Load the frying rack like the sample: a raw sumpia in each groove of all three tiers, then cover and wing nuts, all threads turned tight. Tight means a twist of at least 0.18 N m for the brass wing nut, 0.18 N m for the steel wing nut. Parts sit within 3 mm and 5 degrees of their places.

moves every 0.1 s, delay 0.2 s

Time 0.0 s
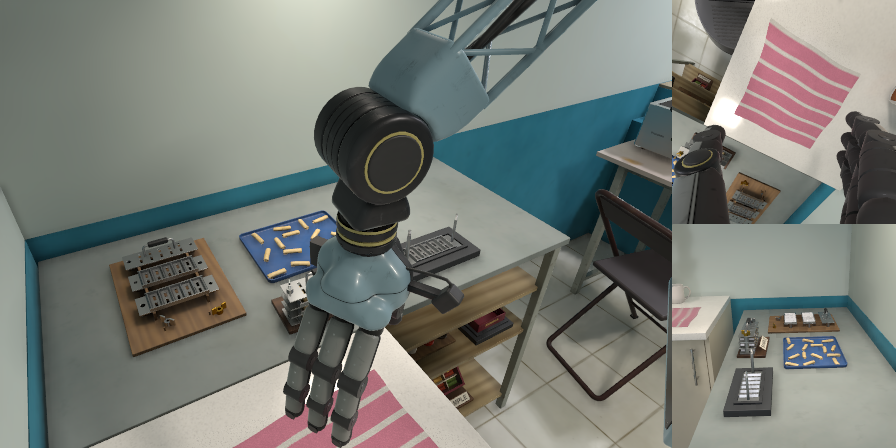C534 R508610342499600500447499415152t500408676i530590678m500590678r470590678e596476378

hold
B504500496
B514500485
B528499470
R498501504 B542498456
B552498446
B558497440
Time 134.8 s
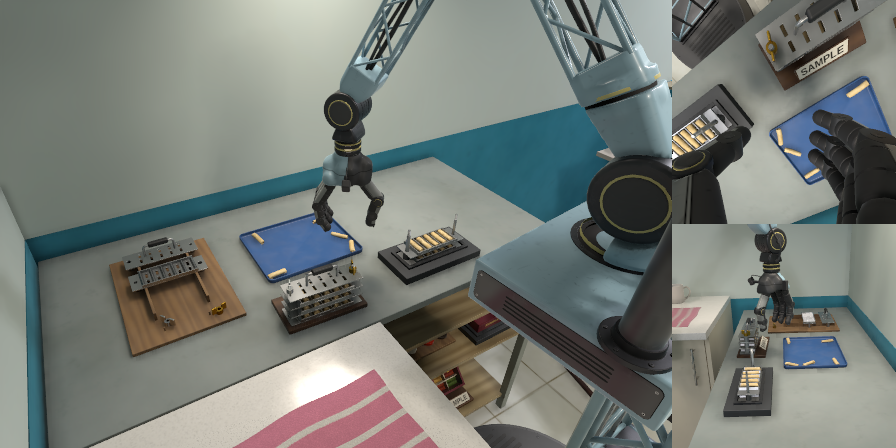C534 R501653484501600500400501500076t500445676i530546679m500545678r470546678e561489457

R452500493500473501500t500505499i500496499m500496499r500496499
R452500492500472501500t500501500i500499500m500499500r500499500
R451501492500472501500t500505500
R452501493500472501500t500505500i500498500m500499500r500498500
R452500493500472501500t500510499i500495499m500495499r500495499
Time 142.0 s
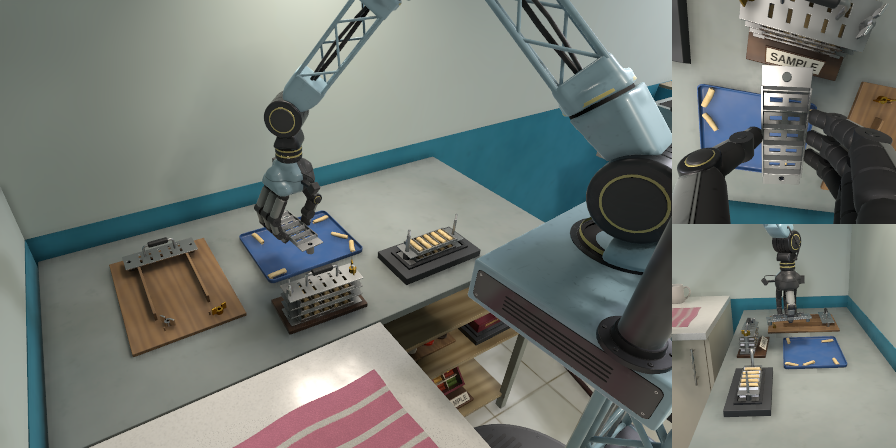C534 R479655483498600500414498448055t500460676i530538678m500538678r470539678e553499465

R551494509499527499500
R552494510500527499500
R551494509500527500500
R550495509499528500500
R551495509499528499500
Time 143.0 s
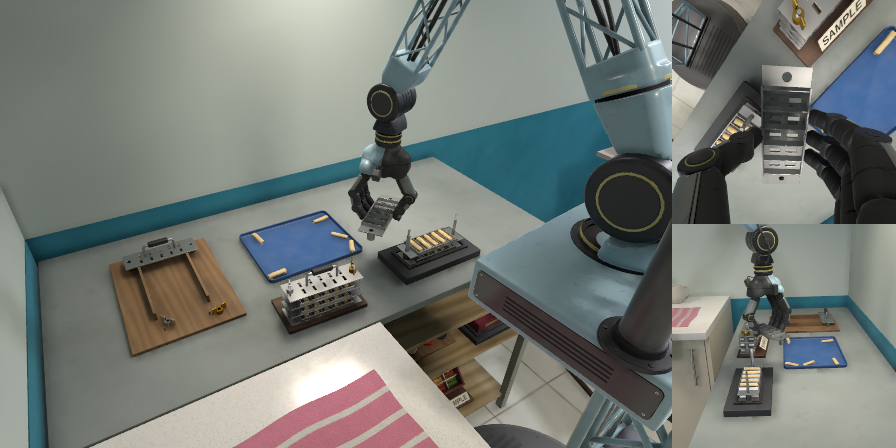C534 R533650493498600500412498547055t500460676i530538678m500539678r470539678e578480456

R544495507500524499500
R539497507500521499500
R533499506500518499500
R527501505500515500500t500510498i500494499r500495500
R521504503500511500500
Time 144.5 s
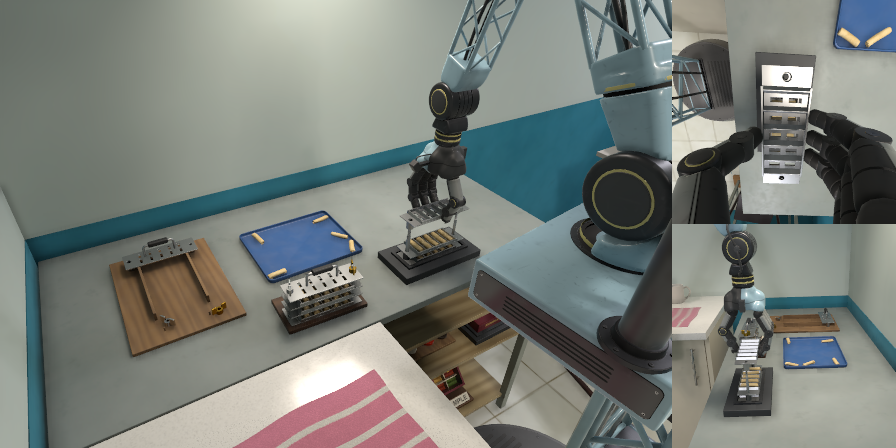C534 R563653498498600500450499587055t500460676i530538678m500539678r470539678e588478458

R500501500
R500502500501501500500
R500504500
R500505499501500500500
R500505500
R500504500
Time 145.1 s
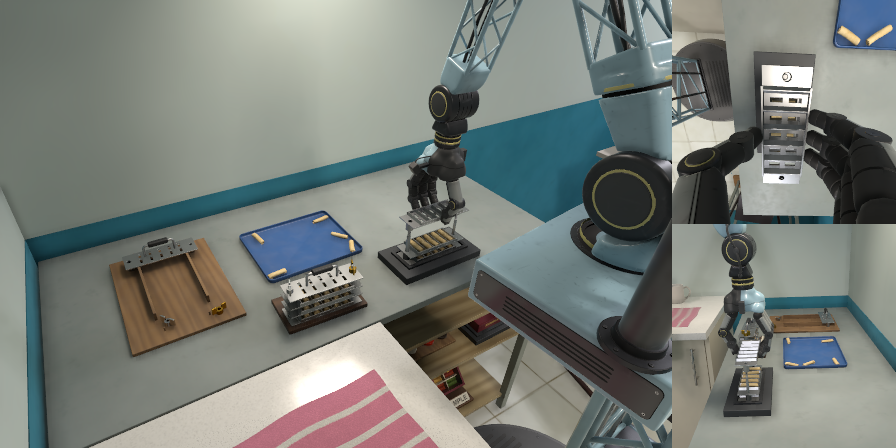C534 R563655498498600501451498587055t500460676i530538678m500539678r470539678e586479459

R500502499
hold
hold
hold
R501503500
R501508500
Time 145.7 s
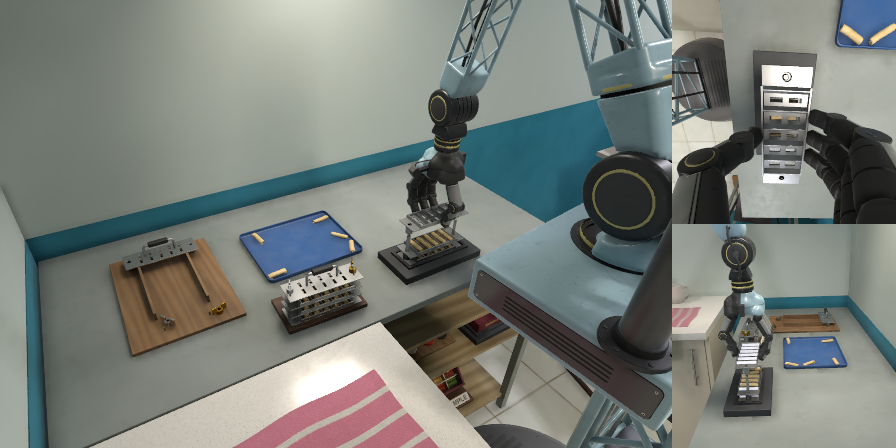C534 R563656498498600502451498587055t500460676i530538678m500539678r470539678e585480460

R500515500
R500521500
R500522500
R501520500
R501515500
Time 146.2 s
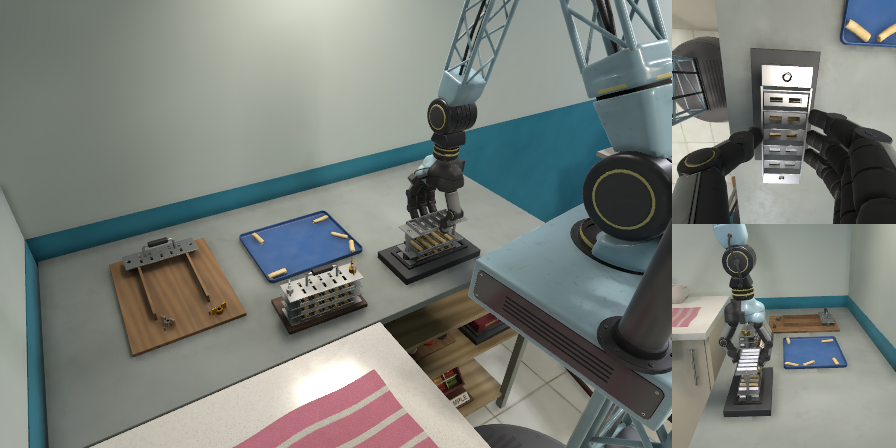C534 R563664498498600501451498587055t500460676i530538678m500539678r470539678e581485467

R500511500
R500507500
R500504500
hold
hold
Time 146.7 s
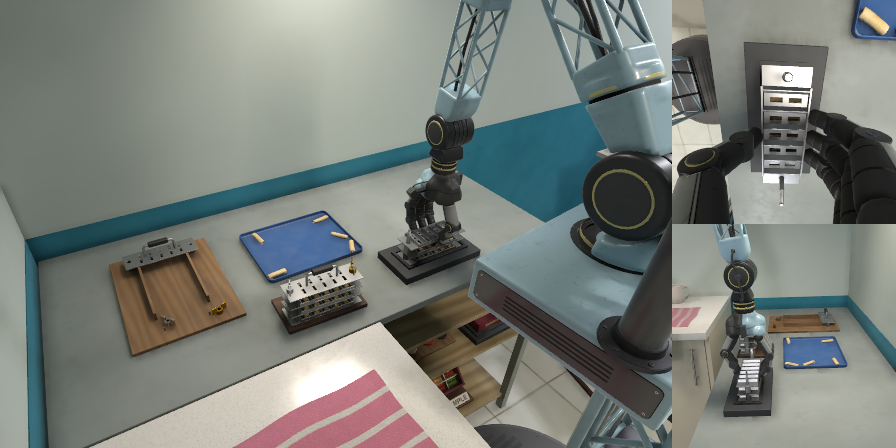C534 R563671498498600501451498587055t500460676i530538678m500539678r470539678e579490473

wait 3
R500501500t500506500i500499500m500498500r500499500
Rt500493504i500520503m500511503r500514503
Rt500470506i500555497m500525504r500556497
Rt500454501i500572486m500544501r500574485
Rt500459498i500560479m500541497r500565477
Rt500474495i500530484
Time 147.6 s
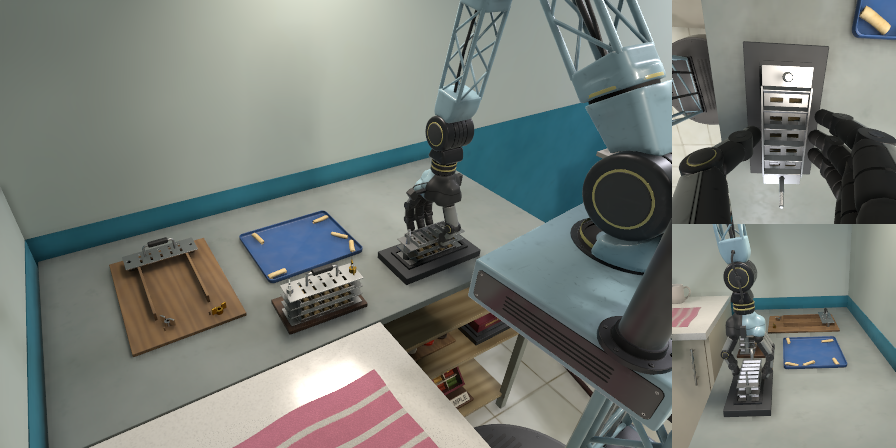C534 R563671498498600502451498587088t500444681i530574681m500556682r470573681e579490473

Rt500487496i500515488r500515488
Rt500493497i500509493
Rt500494498
R500496500t500500499m500497500
R500491500t500505500m500494500
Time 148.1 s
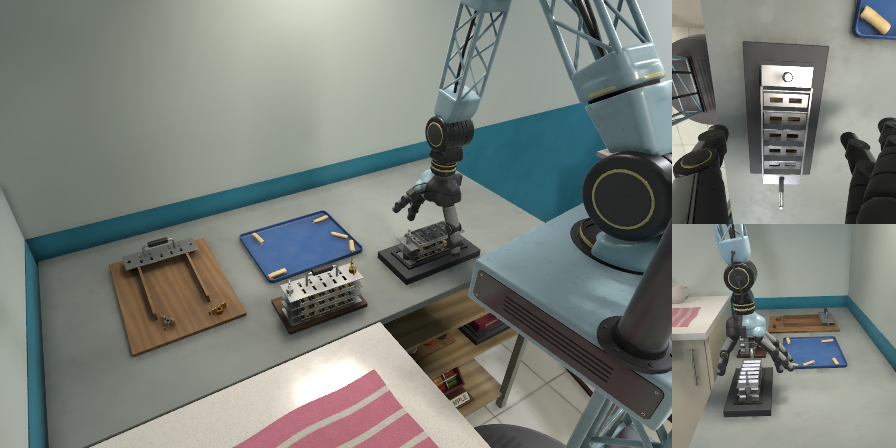C534 R563671498498600502451498587152t500410677i530624657m500590678r470623658e579490473

R500482500t500510500m500491500
R500473500t500510499m500490499
R498465500t500509499m500490499
R494460500t500508499m500490499
R487464501499499500500t500507500m500490500
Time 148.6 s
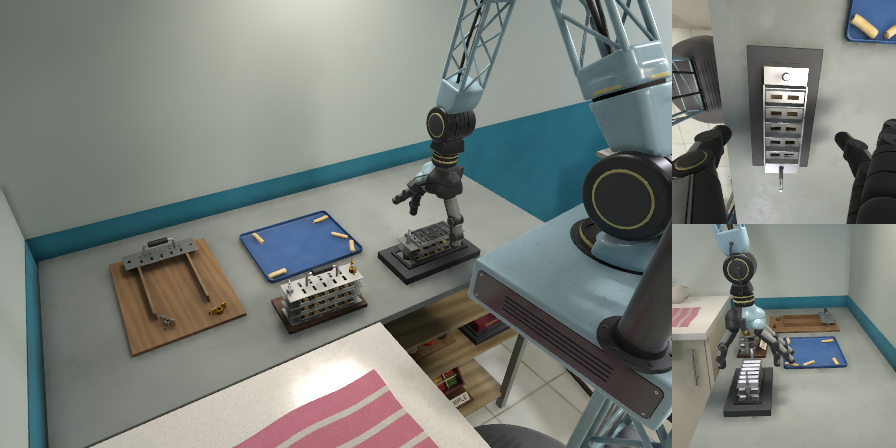C534 R563662498498600502451498587135t500419676i530624658m500578678r470624657e584482463

R479473503t500507500m500490500
R469486505499499499500t500507500m500489500
R460497505499498499500t500507499m500489500
R450507506500497499500t500508499m500488500
R443514508500497500500t500508499m500488500
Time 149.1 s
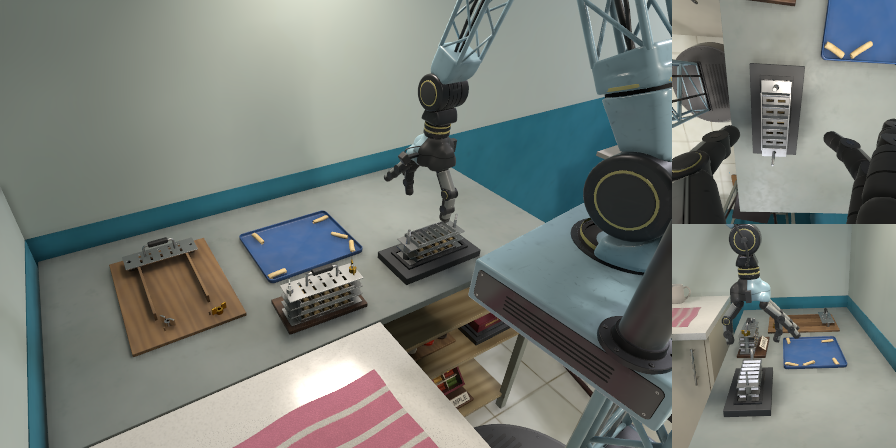C534 R552648499499600501449499586109t500430676i530624658m500562678r470624657e582478454

R438517508500497500500t500508500m500488500
R437518508500497500500t500509500m500489500
R437517507500497500500t500510500m500495500
R437517507499497500500t500510500m500495500
R437518508500497500500t500509500m500495500
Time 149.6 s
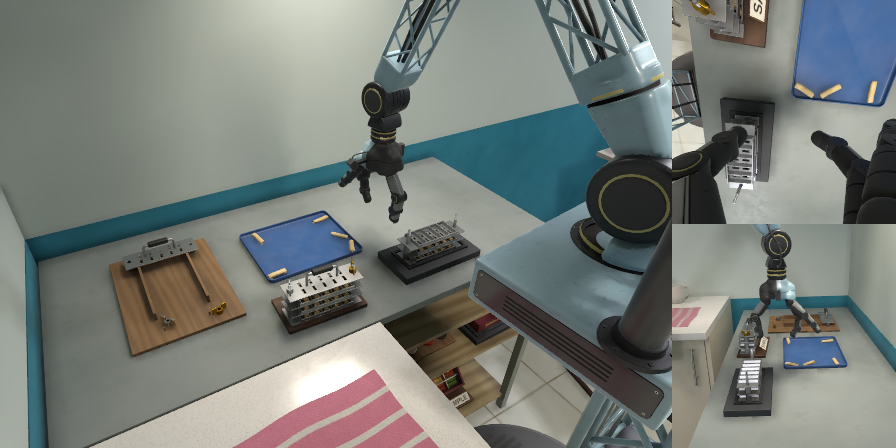C534 R521655503500600500445500583080t500441676i530624658m500545678r470624657e561490459

R437518508500497500500t500510500m500496500
R437518508500497500500t500511500
R437517508500497501500t500504500i500499500m500493499r500499501
R439517508500497501500i500501499m500499500r500501500
R441517507t500502500
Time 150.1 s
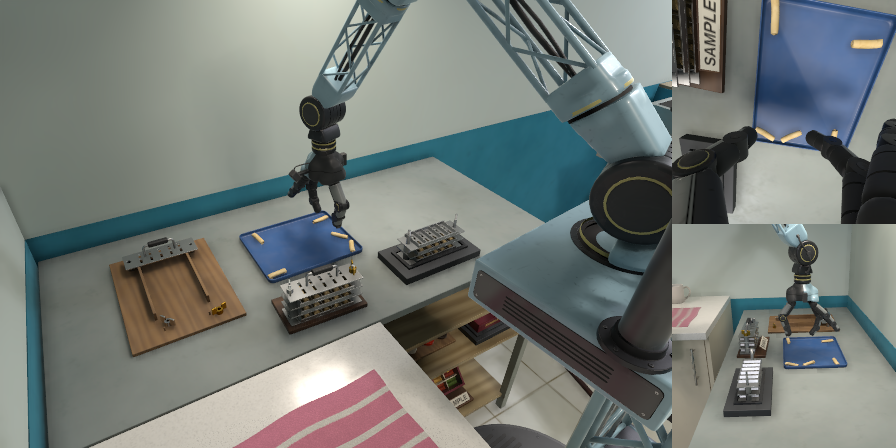C534 R486665507502600498440503580062t500455676i530624658m500540678r470624657e541509463

R445516507500498501500t500503500
R452514506500497501500
R460512506m500501500
R468511505501499501500
R475510504501499501500t500501500
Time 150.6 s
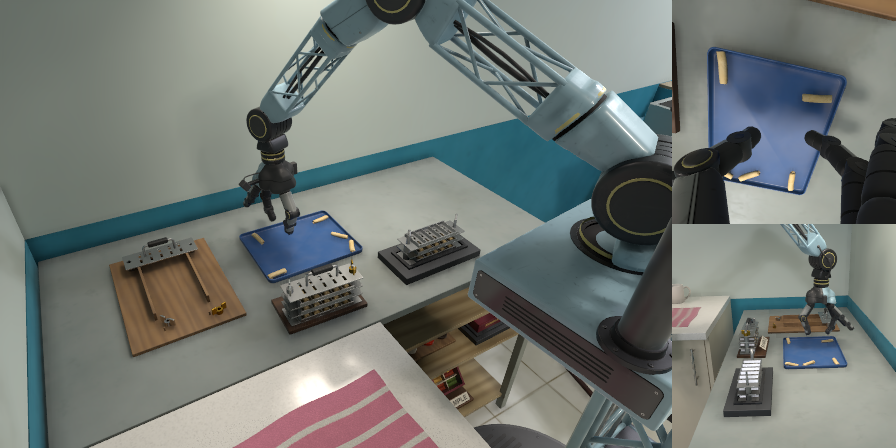C534 R457673510502600497437504577058t500457676i530623659m500539678r470625656e526529465

R481509502500499500500i500502498
R488508502
R494507501
R498504501
Ri500503497
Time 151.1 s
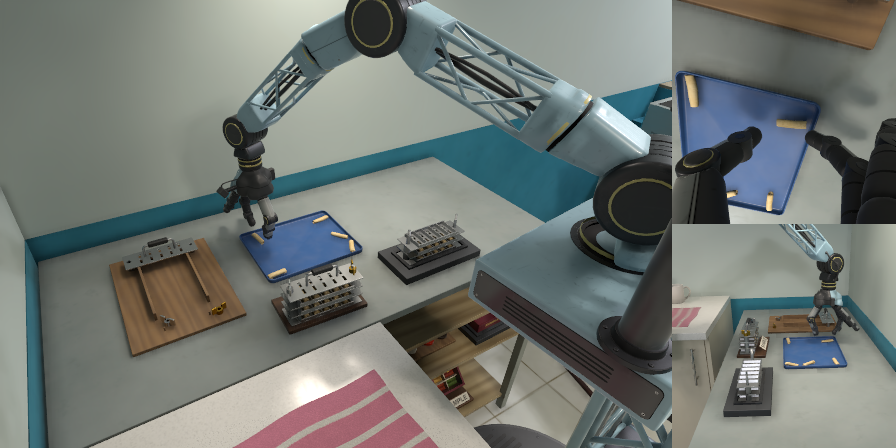C534 R446678512503600497436504577058t500458676i530623659m500539678r470625657e521539465

hold
R501500500
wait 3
R500501500499500500500
R500503500499501499500
R501507500498502499500
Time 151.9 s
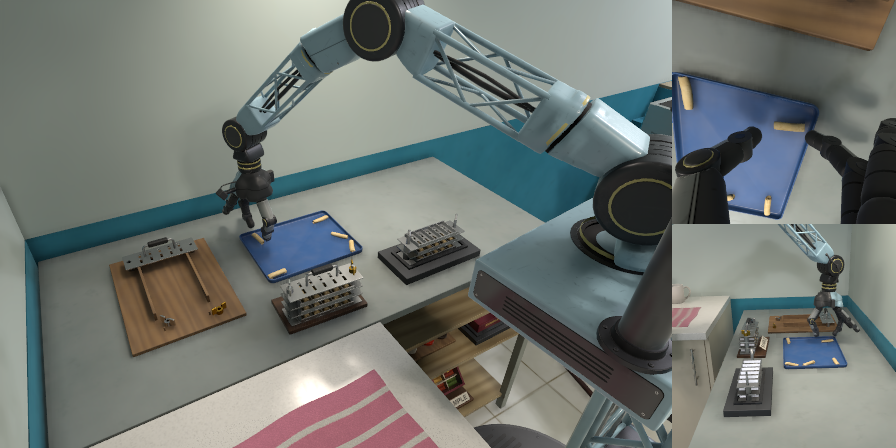C534 R446679512502600497436504577058t500458676i530622659m500539678r470625657e521539466

R501508499498502499500
R501507500
R500504499
hold
hold
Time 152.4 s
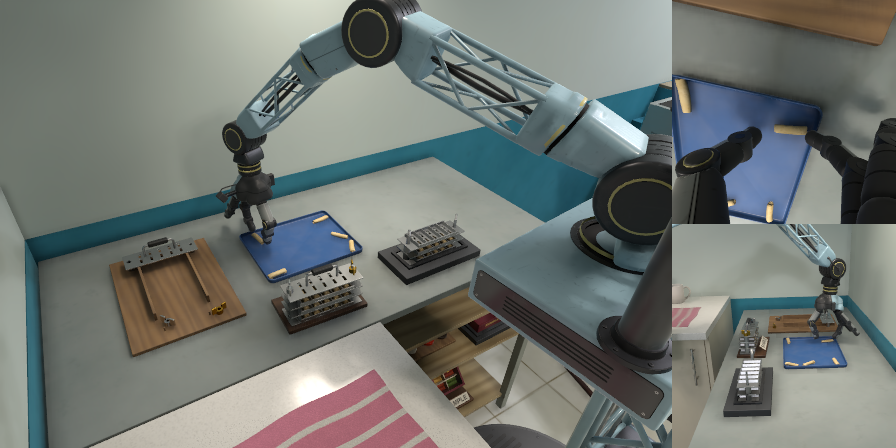C534 R446682512504600494438507578058t500458676i530622659m500539678r470625657e521543467

R502500498
R505500495
R506500493
R507500492
R507500491
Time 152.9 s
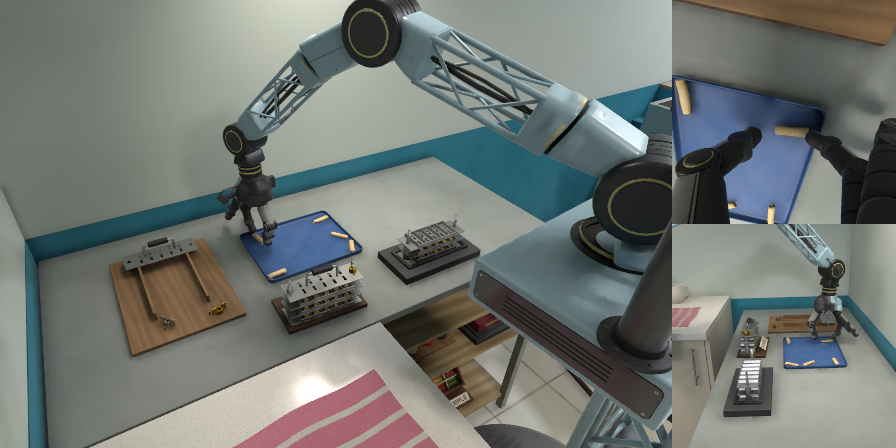C534 R448682510504600494438507578058t500458676i530622659m500539678r470625657e521541466

R507500492
R505500495
R502500498
R500500500501500500500
R498501502502500501500
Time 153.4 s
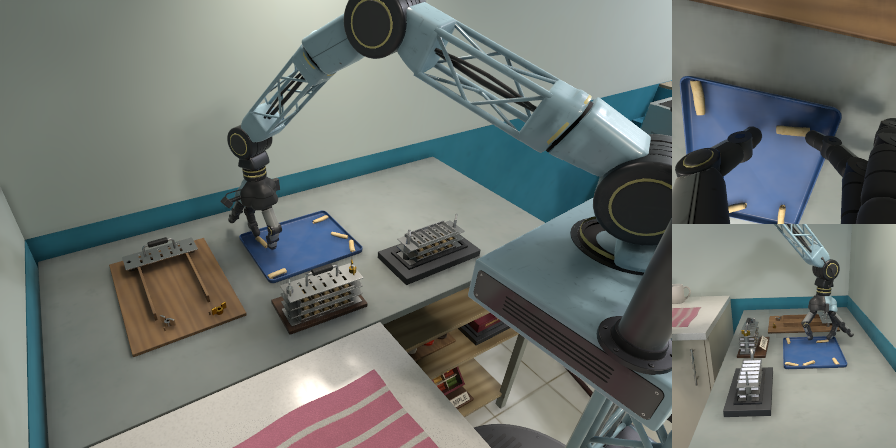C534 R451683507504600495438507578058t500458676i530622659m500540678r470625657e522537465

R497501504503500502500
R496502506503500503500
R497504504503500502500
R499506502502500501500
R499506500
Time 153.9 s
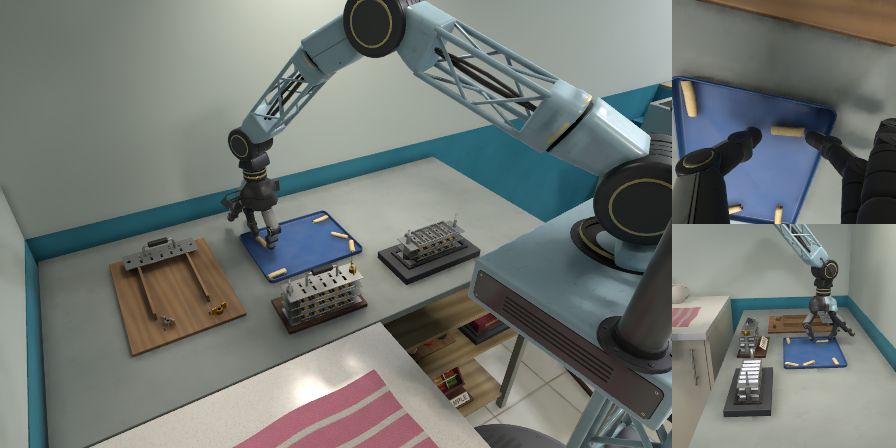C534 R449683509501600499438501578058t500458676i530622659m500540678r470625657e521537464

R500504500
hold
hold
hold
hold
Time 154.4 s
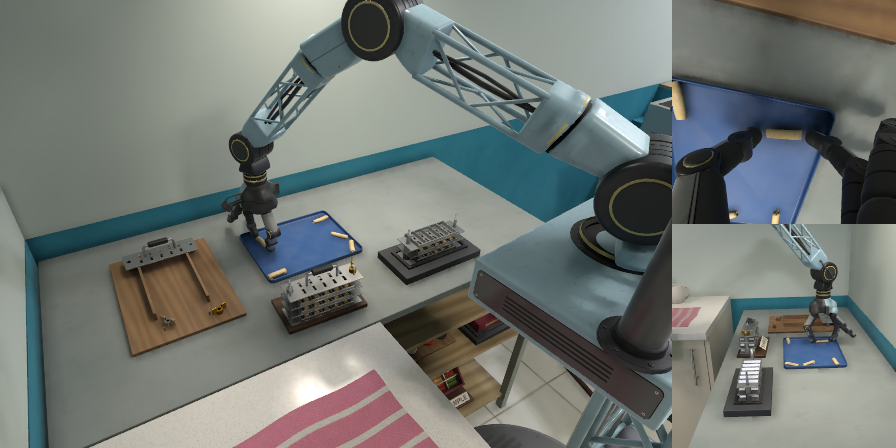C534 R449685509500600500438500578058t500458676i530622659m500539678r470625657e520538463

hold
Rt500503500i500502498m500497500
Rt500505500m500496500
Rm500495500
Rt500505500i500503497m500496500
Rt500505500m500496500
Rt500505500m500496500
Rt500501500i500503497m500498500r500498501
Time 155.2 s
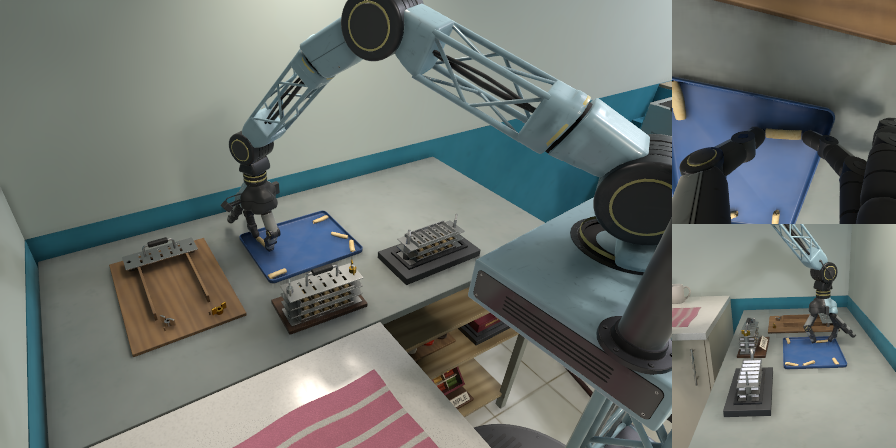C534 R449685509500600500438500578048t500463676i530621660m500535678r470625657e520538463

Ri500502498r500497502
R500497500t500499500i500501499r500497503
R500492500t500501500m500497500r500496503
R504484500
R510476500r500499501
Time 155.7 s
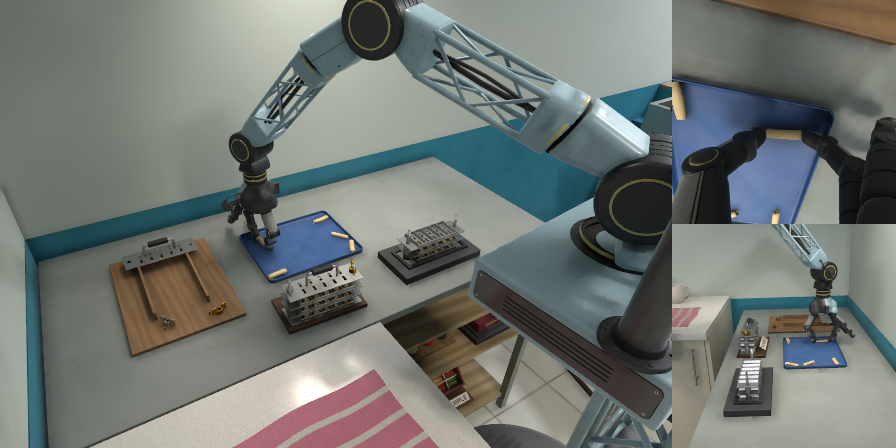C534 R449684509500600500438500578047t500463676i530619662m500534678r470623659e521537463

R520472500500501500500t500502499i500502498
R533474499r500505496
R546479499500501500500
R558485499499502500500
R565488498499503500500
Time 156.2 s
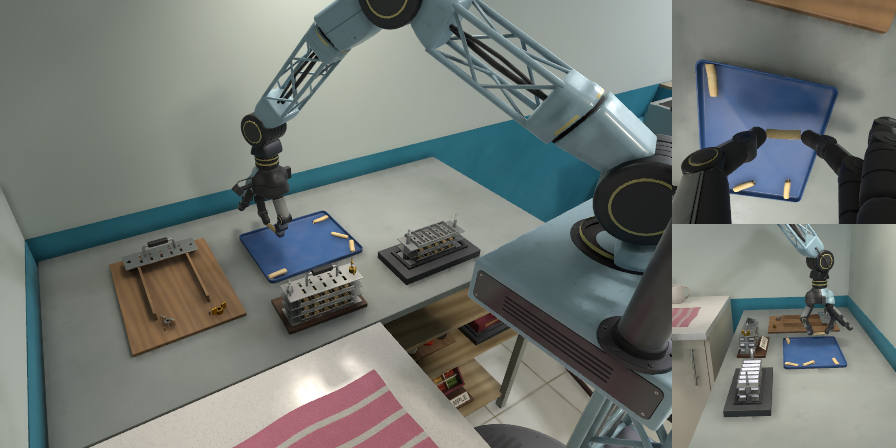C534 R462672508500600501439499579046t500464676i530617664m500534678r470621661e530521462

R567490498
R566490497500502499500
R566490498499502499500
R566490498499502499500
R566490498499502499500
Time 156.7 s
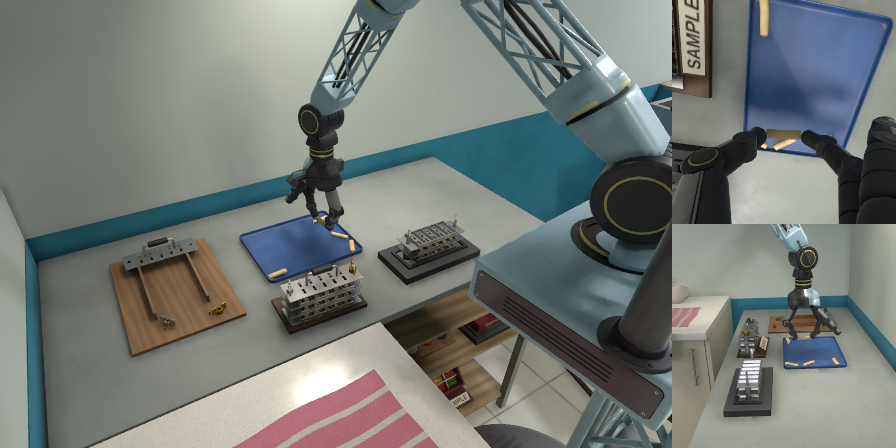C534 R497666507499600500442499581046t500464676i530616664m500534678r470621661e548502463

R566490498499502499500t500501500
R566490498500503499500
R566490498
R566490497499502499500
R565490498499502499500
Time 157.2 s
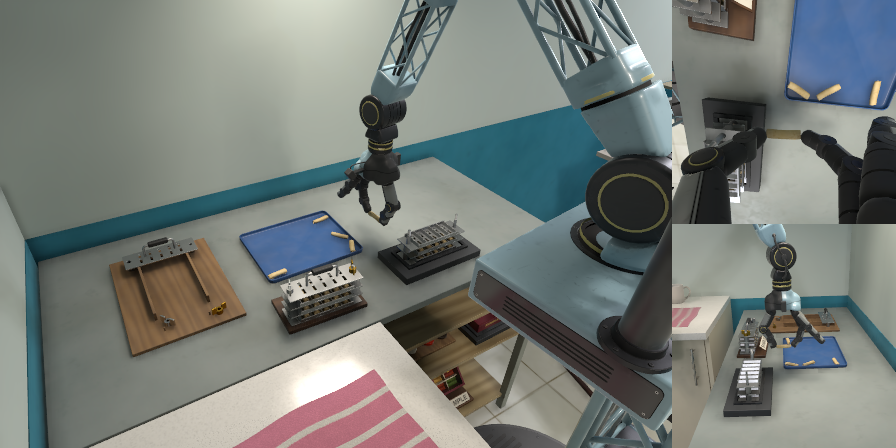C534 R536660506499600501445499584046t500464676i530616664m500534678r470621661e568489464

R563491498499502499500
R557494498500502499500
R550499498500502499500
R540506499
R530514499499501500500
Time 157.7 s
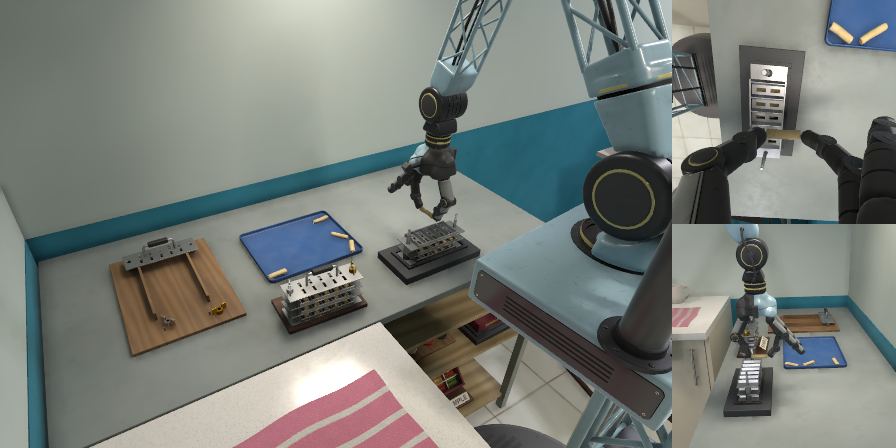C534 R565657505499600501448499585046t500464676i530616664m500533678r470621661e587482465

R519518500
R509519499
R503515499500500499500
R500510500
R500505500
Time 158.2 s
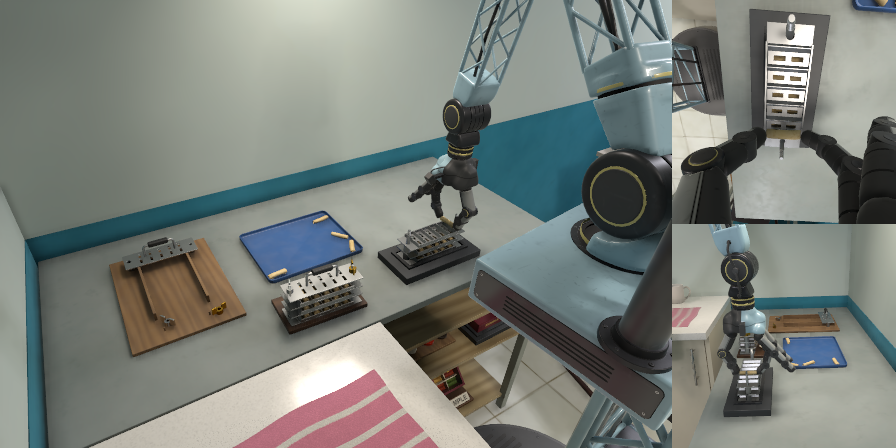C534 R574666505499600500449500586046t500464676i530616664m500533678r470621661e589487473

R500502500
hold
R500500500
hold
hold
Rt500501500i500502498m500499500
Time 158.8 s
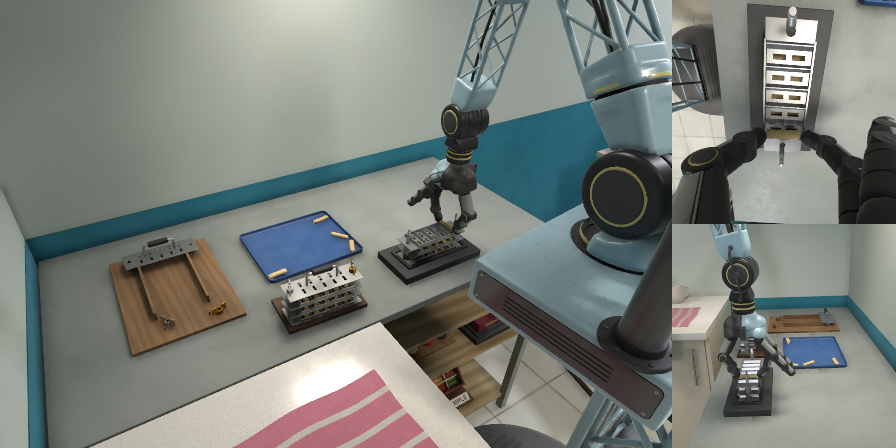C534 R574667505500600500449500586046t500464676i530616664m500533678r470621661e588488474

Rt500501500i500501500m500499500
R500500499t500499500m500501500
Ri500501499m500501500
Rt500498500i500500501m500502500
Rt500498500i500501500m500502500
Rt500495500m500505500
Rt500496500i500504497r500502498
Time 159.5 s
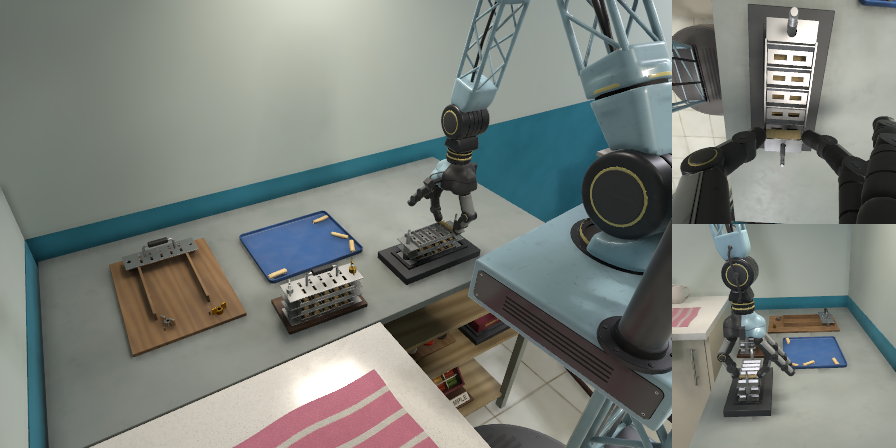C534 R574667505500600500449500586049t500463676i530617664m500535678r470621661e588488474

Ri500506495r500503497
Rt500498500i500506495r500503497
R500497500i500504496r500505496
R499491500i500503497
R493487501500498500500i500503497
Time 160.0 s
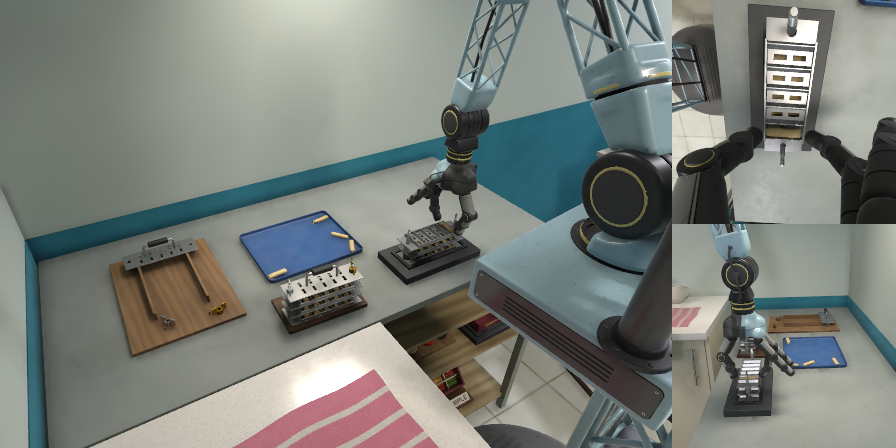C534 R574667505500600500449500586057t500459676i530622660m500539678r470620661e588487474

R483487504500496501500i500505496r500501499
R470491507501493501500
R458498509501490501500i500503497
R447504511501487502500
R441508512501486502500
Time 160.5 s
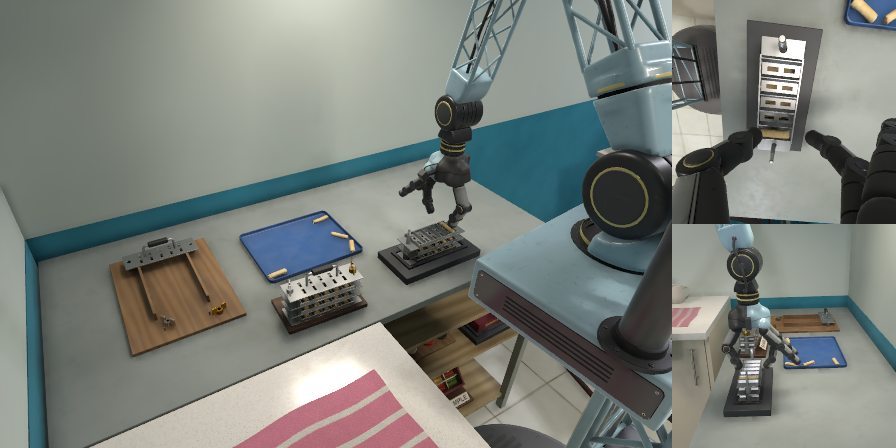C534 R565662507499600501442499582057t500459676i530624657m500539678r470625657e585486470

R439508513502485502500
R437509513502484503500
R438509513502485503500
R440509513502485503500
R444509511502486502500
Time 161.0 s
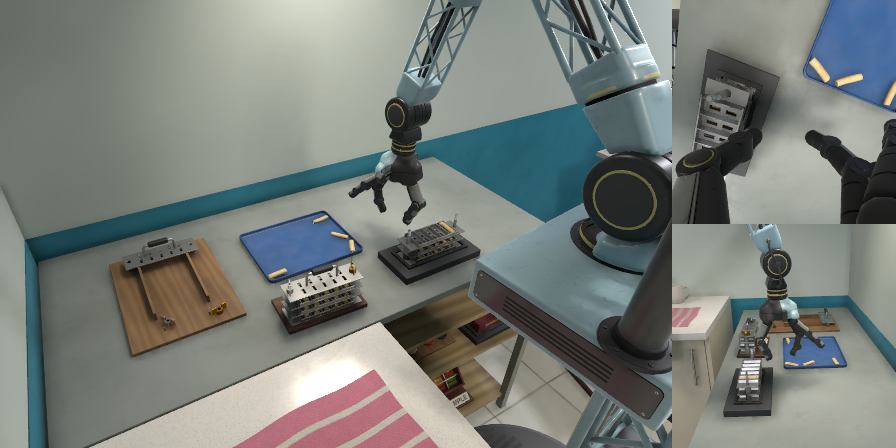C534 R532666513495600502422495563057t500459676i530625657m500539678r470624657e571495474

R450509510502488502500
R458510509502490502500
R467512508502492502500
R476514505502494502500
R485515503
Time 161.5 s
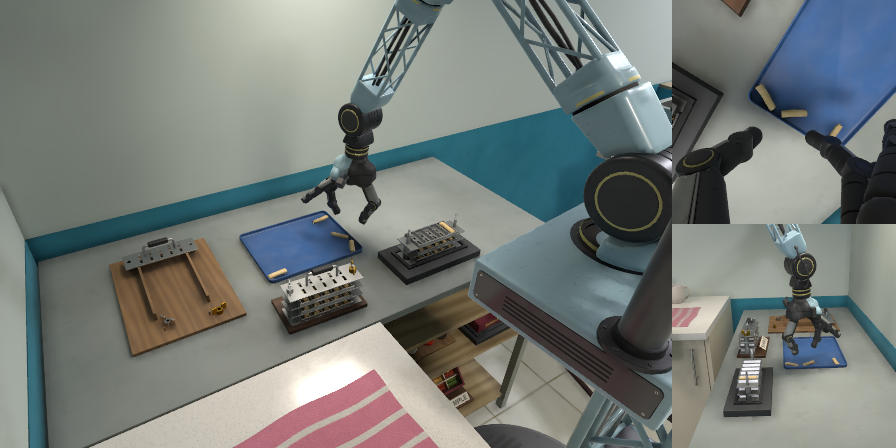C534 R505671519492600503410491543057t500459676i530625657m500540678r470624657e559506478

R493513502501498501500
R498509501
R500506500
hold
hold
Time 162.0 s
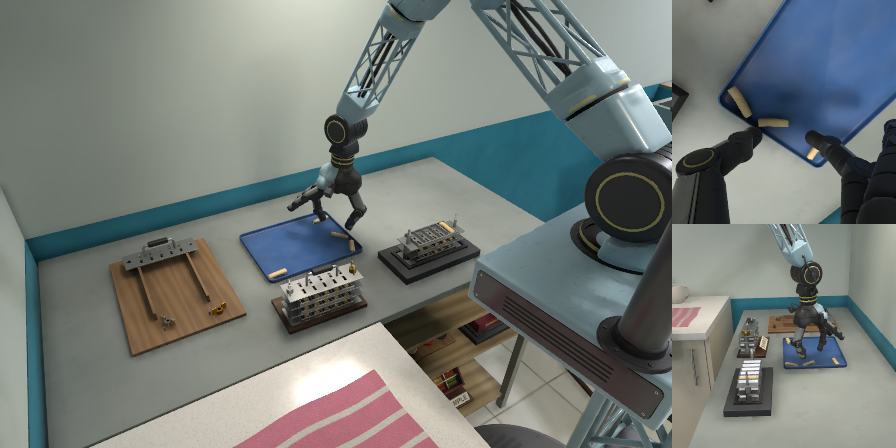C534 R500678520491599504408490539057t500459676i530625657m500540678r470624657e555511480

hold
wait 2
R501500500500500501500
R501501500501501503500
R501502500502501505500
R501503499502501506500
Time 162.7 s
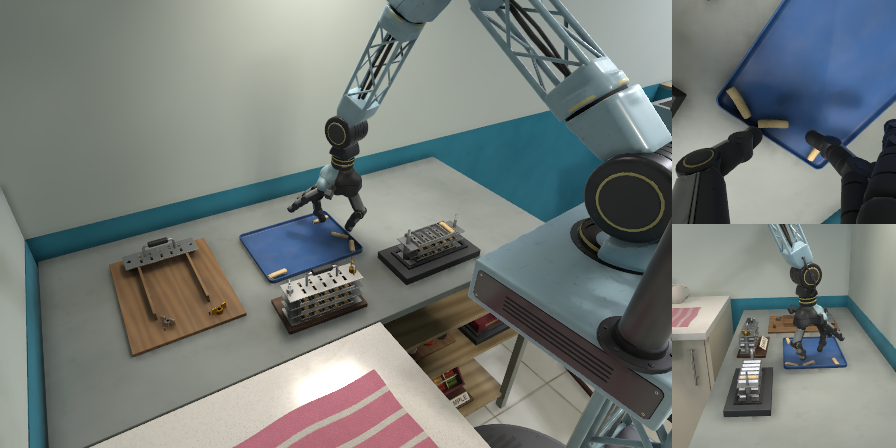C534 R500678520489599505409488539057t500459676i530625657m500540678r470624657e556511481

R501505499502501505500
R502506500501501504500
R500506500
R501504500
R500502500
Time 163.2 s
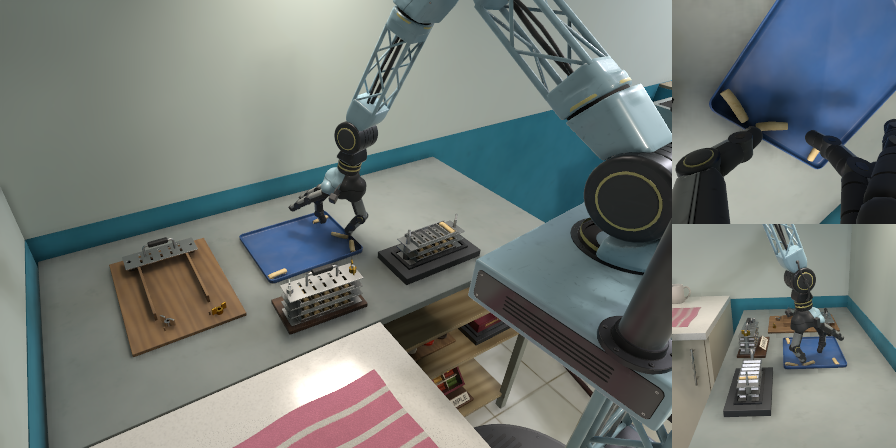C534 R500680520481598508411480540057t500459676i530625657m500540678r470624657e558511483

hold
R497500502
R493500503
R489500504
R488500505501500500500
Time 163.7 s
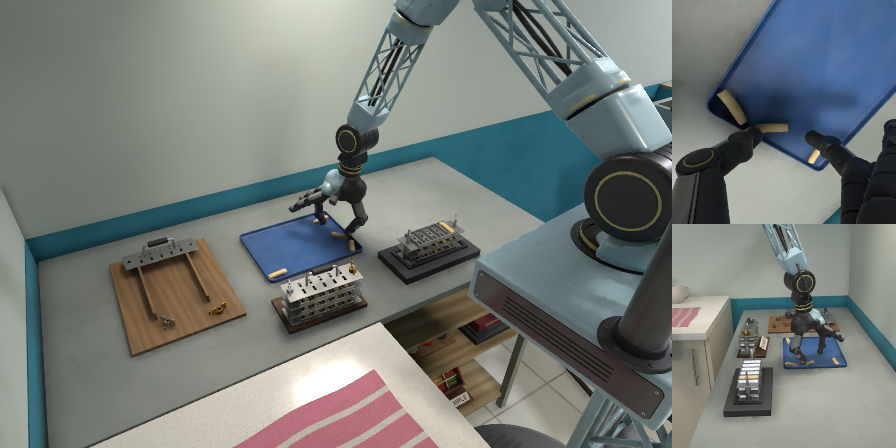C534 R499681521481598508411479540057t500459676i530625657m500540678r470624657e558512484

R489501505
R489500505
R492500504
R496500502
R499500501499500499500
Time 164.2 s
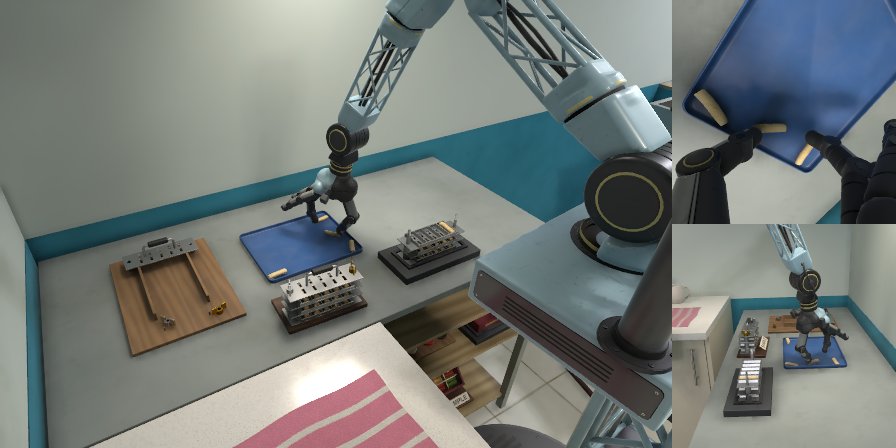C534 R493681523481598509411479540057t500459676i530625657m500540678r470624657e555515483

R501500500498500497500
R502502499498500496500
R503502498498500494500
R503502498497500493500
R503502498497500493500
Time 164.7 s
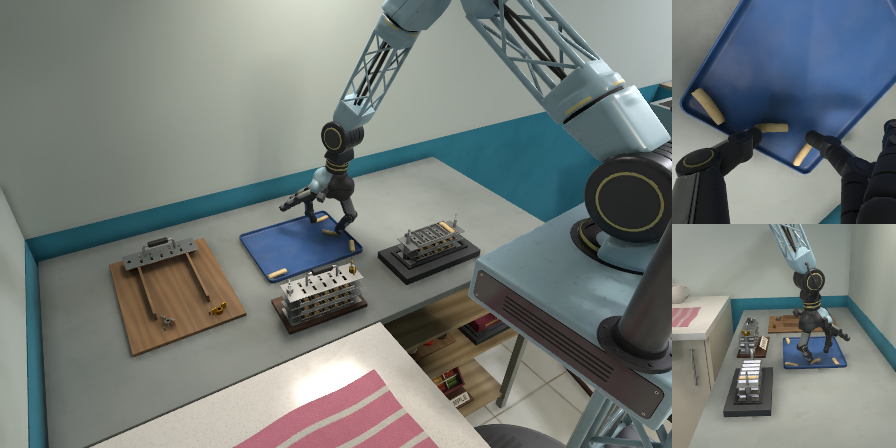C534 R493682523486599506410485541057t500459676i530625657m500540678r470624657e552516483

R504503499497500494500
R504503499498500494500
R503504499498500495500
R501505499498500496500
R501506500
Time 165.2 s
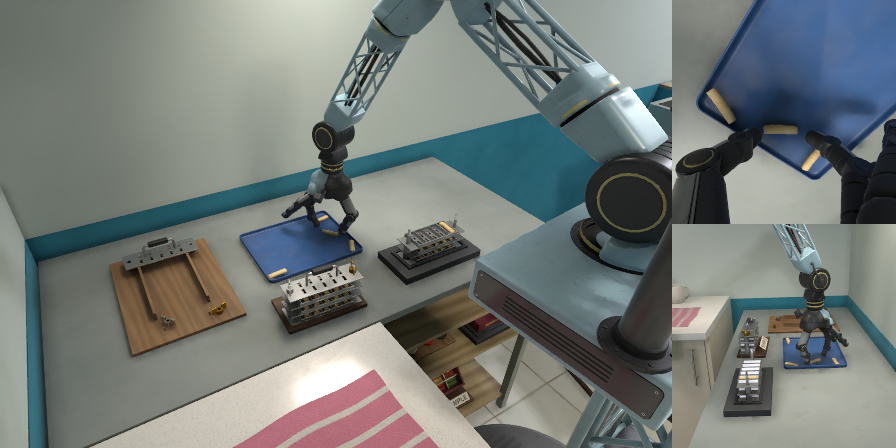C534 R495683522497600501409497541057t500459676i530625657m500540678r470624657e548519482

R501505500
hold
R500501500
hold
hold
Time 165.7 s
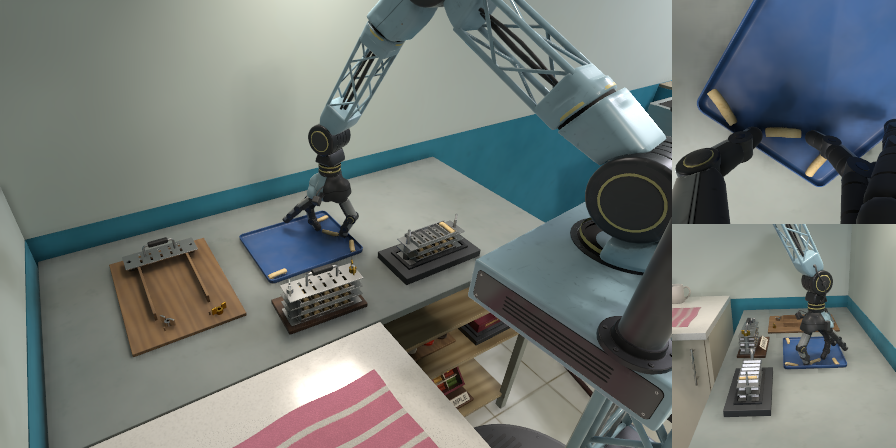C534 R496685522500600500409500541057t500459676i530625657m500539678r470624657e547521482

hold
R500500500m500501500
R500499500
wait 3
Rt500503500m500496500
Rt500505500m500495500
Rm500495500
Rt500505500m500495500
Rt500505500m500495500
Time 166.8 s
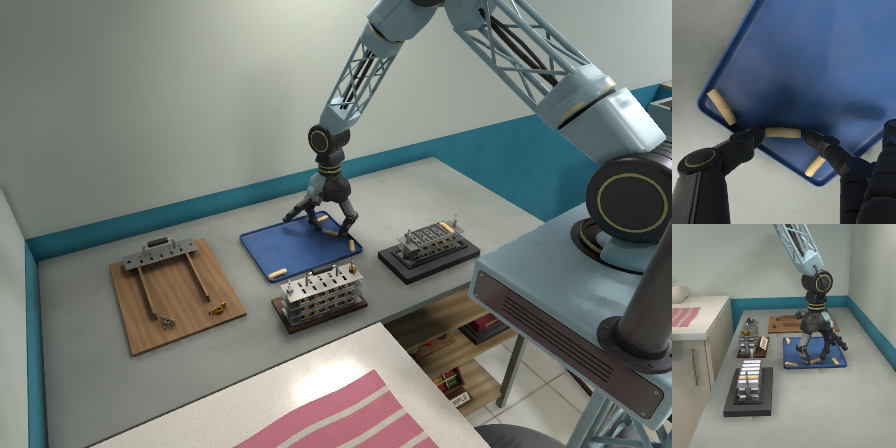C534 R496685522500600500409500541050t500462676i530625657m500536678r470624657e547521482

Rt500501500m500499500
Ri500498502m500498499r500498502
Ri500496503r500497503
R500497500t500502500i500495504m500497500
R501492500i500496503
R503484499500501500500i500498502m500498500
